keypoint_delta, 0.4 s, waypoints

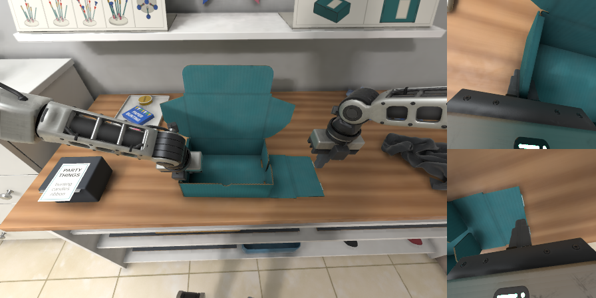R 283 439 339, 0 100 5, 100 0 -2, 0. L -111 473 341, 1 91 41, 100 0 -2, 9. Base. Head 4 48. Camera 496, 0 74 67, 100 0 0

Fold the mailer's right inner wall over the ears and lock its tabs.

R528520507502501487502501487 L500503500495498504504498503 B500500500
